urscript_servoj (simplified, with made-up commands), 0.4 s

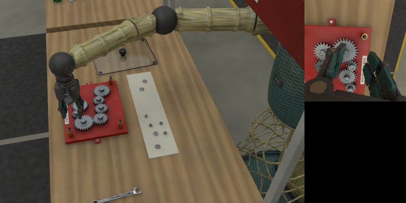R joints 90 16 95 50 87 93 -42, 998 -90 112, 0 0 -100, 97 -25 0, 50. Torso joints 624. Base. Camera 903 879 1090, -16 -69 -71, -98 22 0
servoj([1.5711, 0.2780, 1.6535, 0.8766, 1.5184, 1.6297, -0.7250])
rq_move(141)
set_torso([0.624])
set_base([0.000, 0.000, 0.0000])

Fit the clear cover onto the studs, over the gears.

servoj([1.5604, 0.4948, 1.6681, 1.1469, 1.5316, 1.6519, -0.4419])
set_torso([0.622])
set_base([0.000, 0.000, 0.0005])
